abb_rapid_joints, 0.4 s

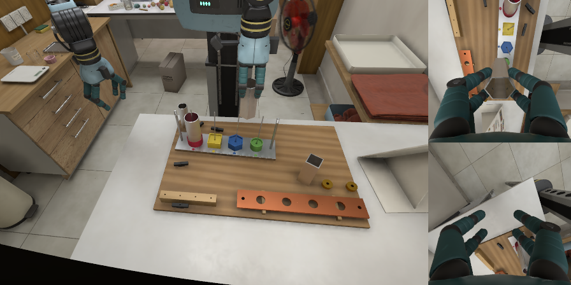R joints 75 90 -87 132 82 -82 -113, 336 -328 194, -1 0 -100, -91 41 1, 45, tips 19 -31 131, 19 31 131, -19 30 131, -19 -30 131. L joints 100 42 -93 124 -82 89 -95, 362 100 286, 0 1 -100, -100 -4 -1, 24, tips 19 20 131, 19 -20 131, -19 -20 131, -19 21 131. Torso joints 783. Base. Camera 816 97 608, -63 -14 -76, -16 99 -4
T_ROB_R: MoveAbsJ [74.6,90.2,-86.5,132.5,82.0,-81.7,-113.2], vmax, fine, tool0;
T_ROB_R: g_MoveTo 45.3;
T_ROB_R: Set_thumb [18.9,-30.8,130.9];
T_ROB_R: Set_index [18.6,30.7,130.8];
T_ROB_R: Set_middle [-18.6,30.4,130.8];
T_ROB_R: Set_ring [-18.6,-30.4,130.9];
T_ROB_L: MoveAbsJ [100.2,41.7,-93.2,124.4,-82.1,89.0,-95.1], vmax, fine, tool0;
T_ROB_L: g_MoveTo 23.7;
T_ROB_L: Set_thumb [18.8,20.4,130.6];
T_ROB_L: Set_index [18.6,-19.5,130.9];
T_ROB_L: Set_middle [-18.6,-19.5,131.0];
T_ROB_L: Set_ring [-18.6,20.6,130.9];
Set_torso [783.3];
Set_base [0.0,0.0,0.0];

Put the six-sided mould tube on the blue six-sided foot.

T_ROB_R: MoveAbsJ [74.6,90.2,-86.5,132.5,82.0,-81.7,-113.1], vmax, fine, tool0;
T_ROB_R: g_MoveTo 45.1;
T_ROB_R: Set_thumb [18.9,-31.4,130.9];
T_ROB_R: Set_index [18.6,30.4,130.8];
T_ROB_R: Set_middle [-18.6,31.4,130.9];
T_ROB_R: Set_ring [-18.6,-30.8,131.0];
T_ROB_L: MoveAbsJ [94.5,35.4,-98.1,126.8,-90.2,83.8,-88.4], vmax, fine, tool0;
T_ROB_L: g_MoveTo 9.1;
T_ROB_L: Set_thumb [18.6,12.5,128.5];
T_ROB_L: Set_index [18.6,-6.7,126.9];
T_ROB_L: Set_middle [-18.6,-6.9,127.0];
T_ROB_L: Set_ring [-18.6,7.6,126.8];
Set_base [-0.1,0.1,0.0];
